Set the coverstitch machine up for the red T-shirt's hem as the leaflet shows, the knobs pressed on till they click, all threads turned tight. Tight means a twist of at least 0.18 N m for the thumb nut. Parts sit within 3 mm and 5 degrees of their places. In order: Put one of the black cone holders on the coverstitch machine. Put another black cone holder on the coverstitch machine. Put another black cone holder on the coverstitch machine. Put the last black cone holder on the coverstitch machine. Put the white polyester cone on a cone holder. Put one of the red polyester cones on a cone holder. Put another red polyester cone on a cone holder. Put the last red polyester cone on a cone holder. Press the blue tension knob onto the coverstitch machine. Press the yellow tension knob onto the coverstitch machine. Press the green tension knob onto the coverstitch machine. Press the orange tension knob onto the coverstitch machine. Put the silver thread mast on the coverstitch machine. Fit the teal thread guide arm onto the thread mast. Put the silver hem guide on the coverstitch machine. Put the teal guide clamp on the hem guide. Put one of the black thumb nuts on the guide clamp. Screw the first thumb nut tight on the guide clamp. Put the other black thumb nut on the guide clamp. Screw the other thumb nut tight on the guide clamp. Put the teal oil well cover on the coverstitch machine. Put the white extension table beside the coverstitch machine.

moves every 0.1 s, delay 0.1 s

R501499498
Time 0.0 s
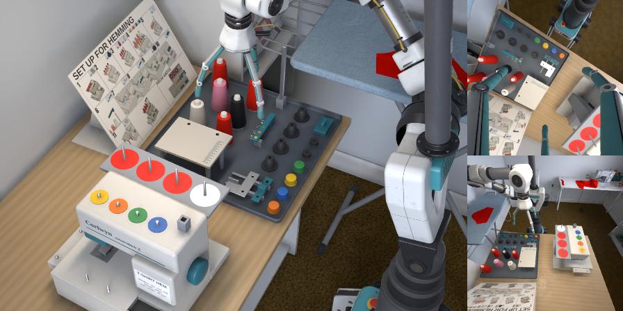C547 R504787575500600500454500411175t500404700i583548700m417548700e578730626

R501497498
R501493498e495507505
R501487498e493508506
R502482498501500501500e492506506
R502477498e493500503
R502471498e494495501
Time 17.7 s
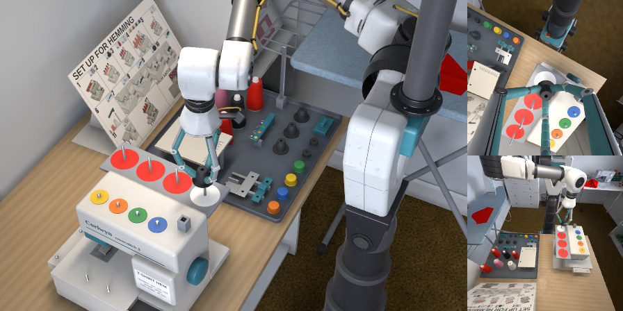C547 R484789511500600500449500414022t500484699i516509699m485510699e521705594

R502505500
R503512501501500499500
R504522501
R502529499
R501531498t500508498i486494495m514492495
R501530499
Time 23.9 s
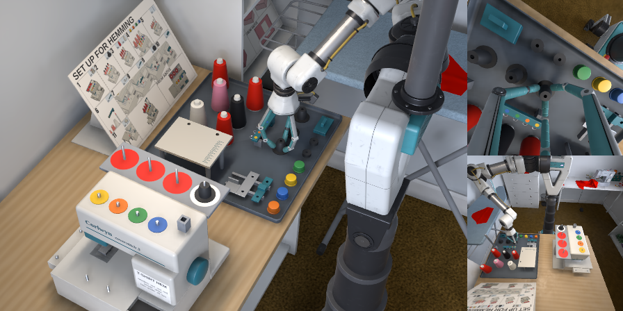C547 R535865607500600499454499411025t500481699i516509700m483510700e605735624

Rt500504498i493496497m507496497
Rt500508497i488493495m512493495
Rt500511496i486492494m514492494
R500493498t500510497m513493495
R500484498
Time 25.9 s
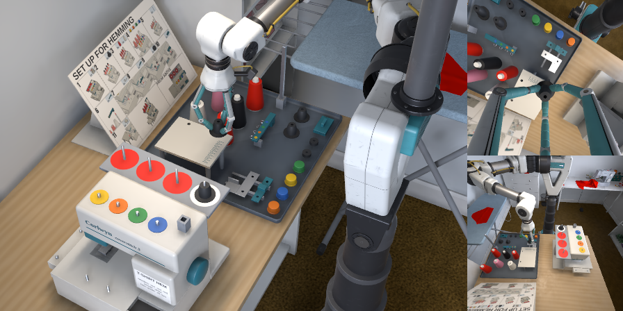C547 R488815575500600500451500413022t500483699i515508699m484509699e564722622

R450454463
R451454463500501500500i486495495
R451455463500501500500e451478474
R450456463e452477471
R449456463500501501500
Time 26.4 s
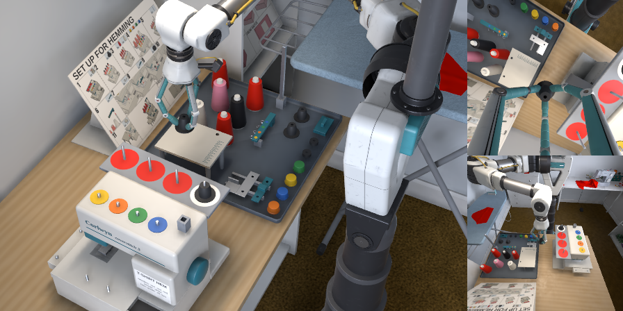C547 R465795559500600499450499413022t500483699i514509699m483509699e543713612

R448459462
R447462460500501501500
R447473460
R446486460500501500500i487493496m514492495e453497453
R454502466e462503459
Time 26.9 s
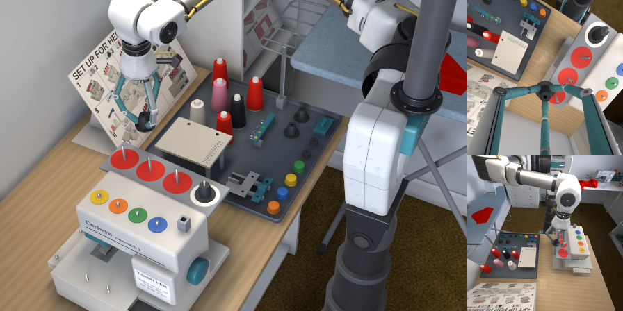C547 R446784546500600499449499414022t500483699i514509699m483509699e523708596

R468515475
R482518486
hold
hold
R501501499500500501500
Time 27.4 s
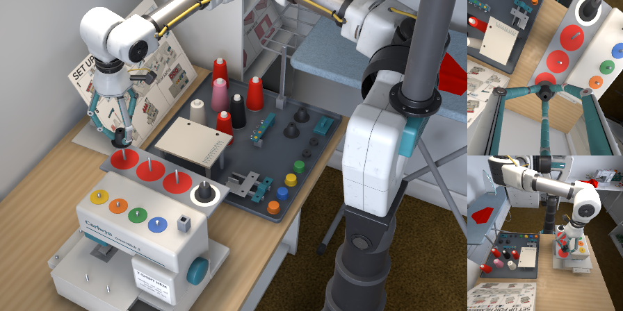C547 R437789540500600499449499414022t500483699i514508699m484509699e516710588

hold
hold
hold
hold
R500506497
R500513497
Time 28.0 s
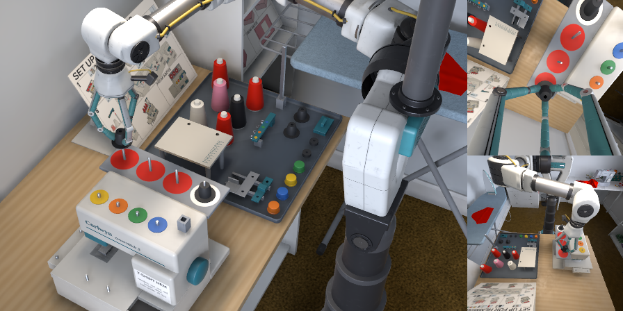C547 R437790540500600499449499414022t500483699i514508699m484509699e516711588

R501523497
R501529497
R501532498
R501530498e498516499
R500520498e499509499
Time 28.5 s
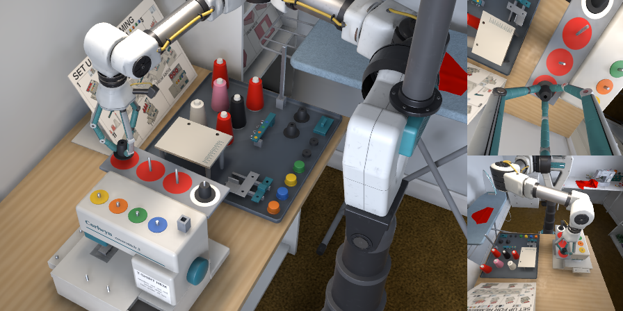C547 R437800539500600499449499414022t500483699i514508699m484509699e515717588

R501511498m515493495
hold
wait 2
Rt500506498i490495496m511494496
R500498499500499500500t500502499i496498499m504498499
Rt500499500i501500500m499500500
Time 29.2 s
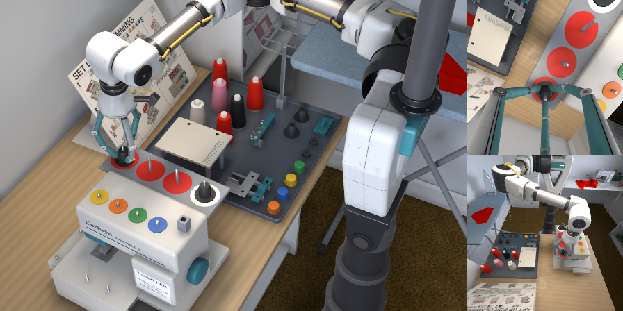C547 R437803539500600499449499414023t500482698i515508699m484510699e515718588

R500498499500500500500t500499500i501501500m499501500
Rt500498500i501501500m499501500
R501496498t500498500i502501500m498501500
R501489498t500497500i502501500m497501500
R501479498i504502500m498501500
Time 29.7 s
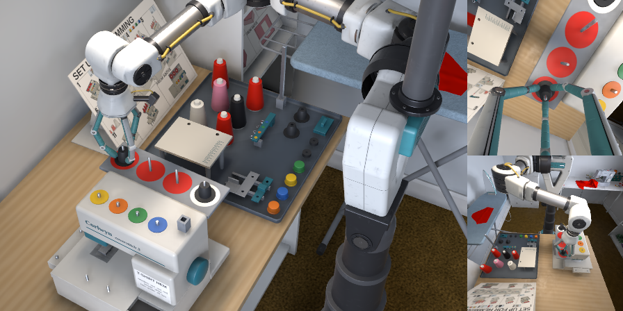C547 R437803539500600499449499414029t500479699i517510699m481511699e515717588

R501471499t500498501i503502500
R504466501t500497501i503502500m499501500
R515466510
R527469520m499500500e524482526
R542482531t500499500m499500500e536487538
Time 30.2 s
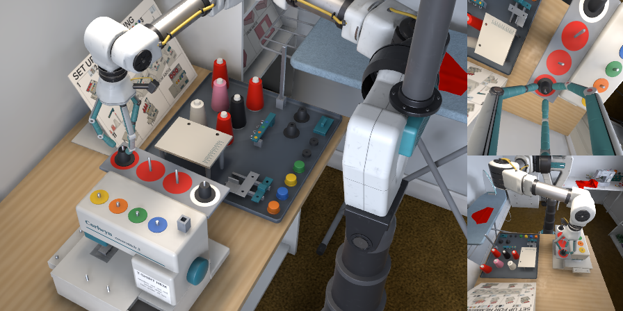C547 R440791542499600499449499414037t500475700i522512700m479513699e519711592

R551496538
R555511541
R555520542501499499500
R554527541
R553530540e552515535
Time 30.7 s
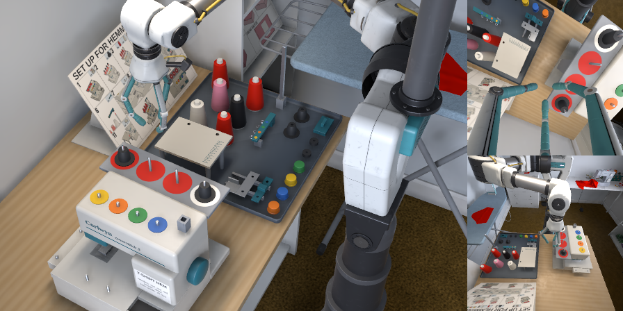C547 R459793557499600499449499414038t500475700i522512700m478513699e538712609

R553531539500499499500e554515532
R552531539e556513529
R553533539
R552532539500499500500
R552532539
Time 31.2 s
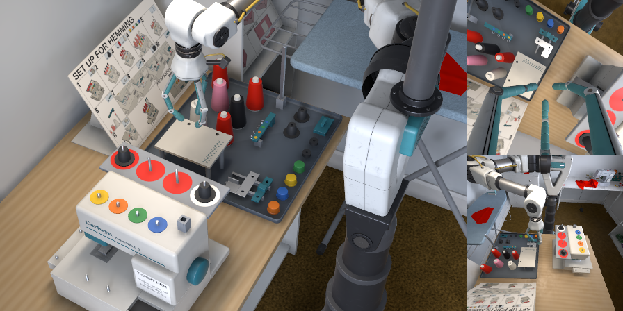C547 R480806573500600499450499413038t500475700i522512700m478513699e560718621

R552532540501499500500
R553532540e560513512
R553531540501499499500
R553530540
R553531540
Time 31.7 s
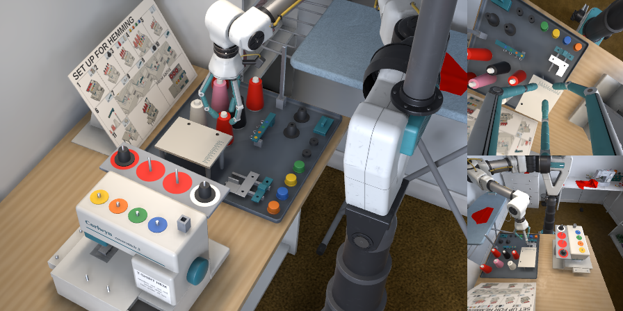C547 R501819590500600500451499413038t500475700i522512700m478513699e585723626

R553530540501499500500
R553531540
R553531540501499500500
R552532540
R552534539
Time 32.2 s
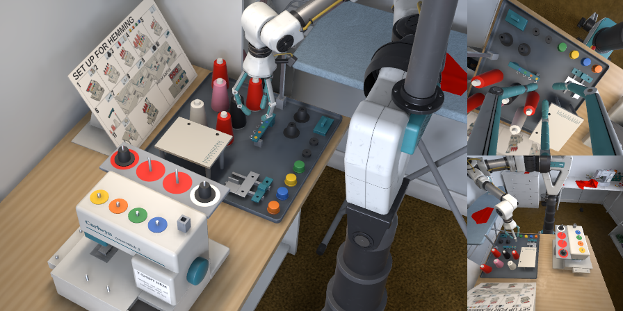C547 R524833608500600500453500412038t500475700i522512700m478513699e608727624

R550535538500499500500
R547539535
R542541531
R530538522
R518532513
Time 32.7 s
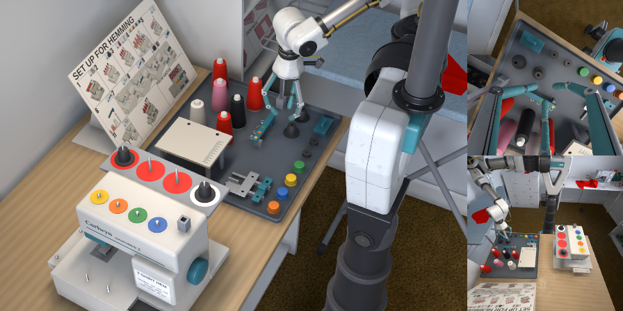C547 R541847621500600499453499412038t500475700i522512700m478513699e620728621

R508521505501500500500
hold
hold
hold
hold
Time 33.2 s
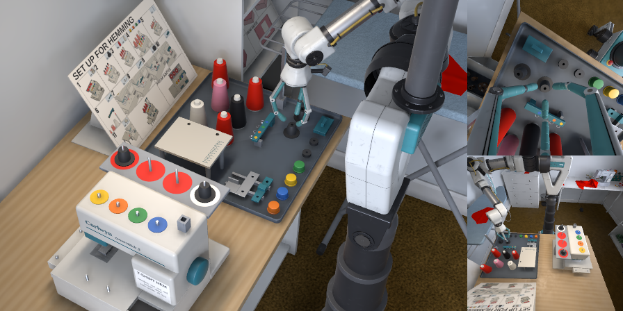C547 R544855623500600500453500412038t500475700i522512700m478513699e619729622

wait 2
R500504499
R500511499
R500520499
R500525499t500503500i497499500m502499500e484506504
R500524498t500505500i495498500m504498500e486507503
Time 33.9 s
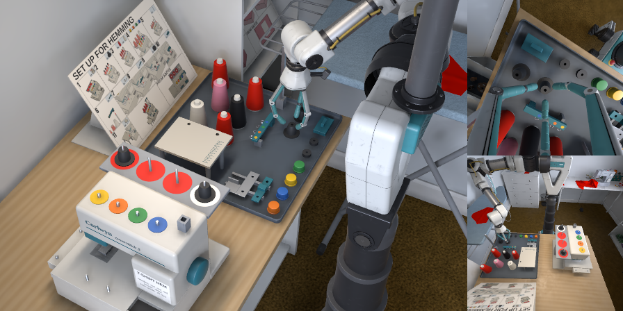C547 R544860623500600500453500412036t500475700i521512700m478512699e616731622

R500520499t500505500i496497500m504498500e487504503
R500512499t500505500i496497500m504498500e494504501
Rt500505500i496497500m504498500e495501501
Rt500505500i495498500m504498500
R501499498500499500500t500503499i496498499m504498499
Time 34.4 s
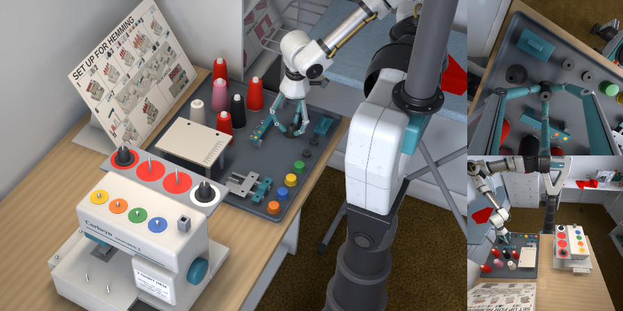C547 R544865623500600500453500412024t500482700i516509700m483510700e613732623

Rt500506497i491495496m509494496
Rt500510496i486492494m514491494
R500499499
Rt500510497
R500493499
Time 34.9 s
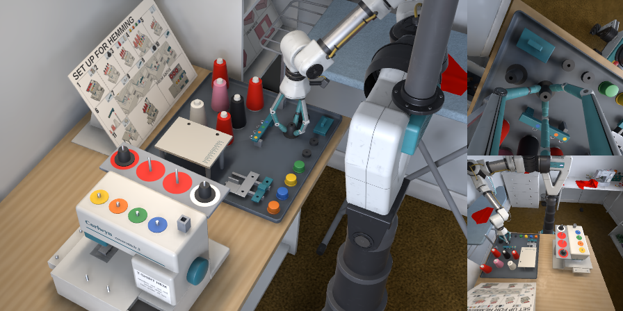C547 R544865623500600500454500411022t500483699i515508699m484509699e613732623

R500484498
R496472493i486494495
R489461483
R481454472
R474452462500501500500
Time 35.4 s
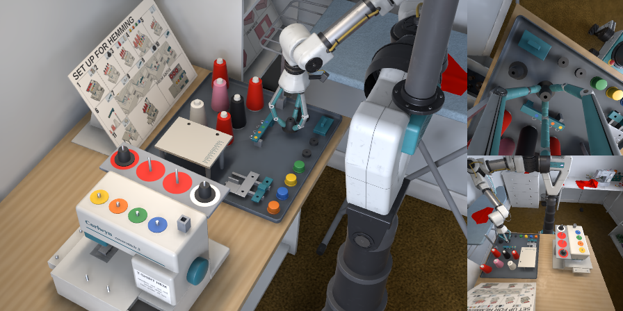C547 R541855620500600500454500411022t500483699i515508699m484509699e616729623

R470453455
R467455451
R466457449
R465458448500501500500
R465458448e463493506
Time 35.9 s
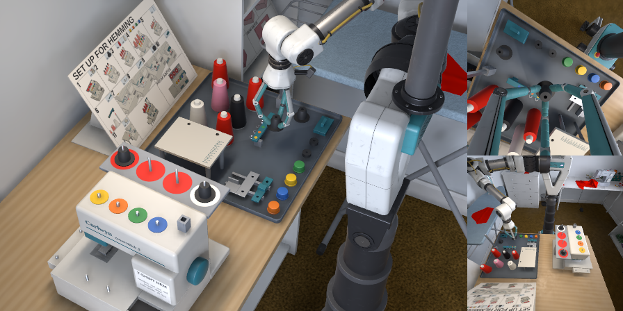C547 R526836599500600500453500412022t500483699i515508699m484509699e609728624

R465458448
R464458449500501500500
R465459449
R465458449
R465458448
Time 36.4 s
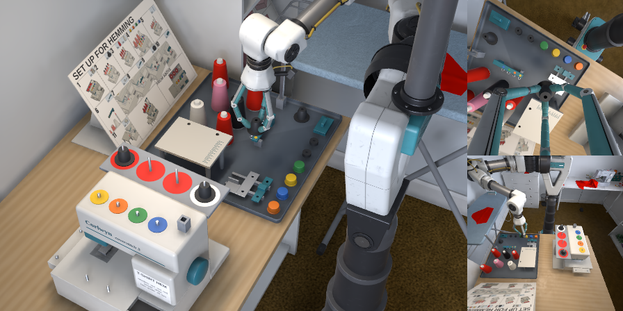C547 R513821581500600500452500412022t500483699i515508699m484509699e589725626

R465458449500501499500
R465458449e443480492
R465458449
R464457449500501500500
R464458448
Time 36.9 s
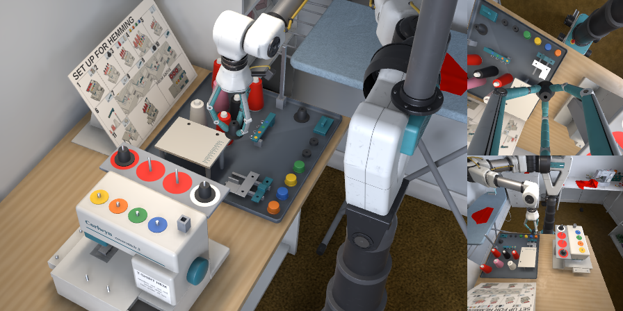C547 R499805562501600501451501413022t500483699i515508699m484509699e565718622

R464459448499501500500
R464460447e447477474
R464461447e448475470
R463464446
R462469444500501501500t500509497i486495495m515493495
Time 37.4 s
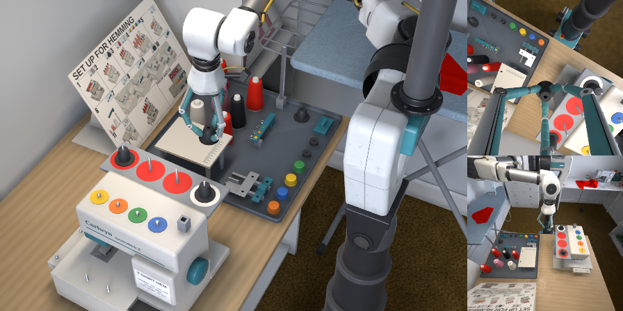C547 R484789541501600500450501413022t500483699i515508699m484509699e541708611

R462479443
R462492445
R469506453
R479517467
R489518482
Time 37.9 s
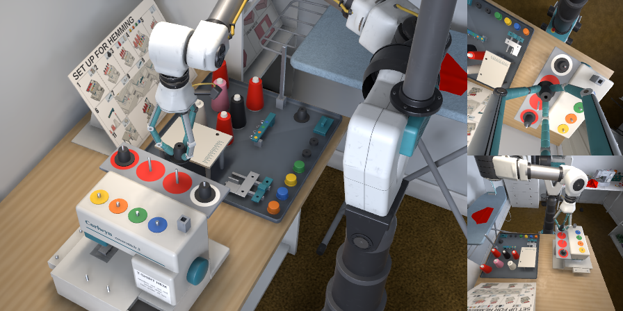C547 R469788521501600500449501414022t500484698i515509699m484510699e523707595

R496512492
R499505497
Rt500508498i485495495m514491495
hold
hold
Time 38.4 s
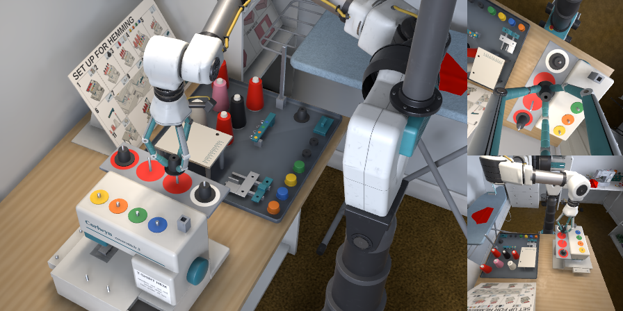C547 R469790520500600500449500414022t500484699i515509699m484510699e521709594

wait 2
R502504501500500499500
R503511502499500499500e503505504
R503521502
R502528501
R501531500
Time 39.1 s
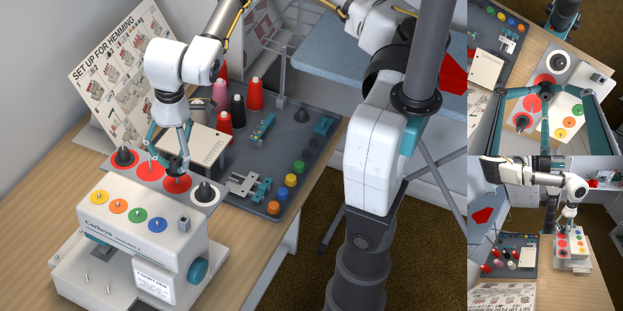C547 R469794521501600499449500414022t500484699i514509699m483509699e522712595

R501528499i486494495m515493495
R501520499
hold
hold
hold
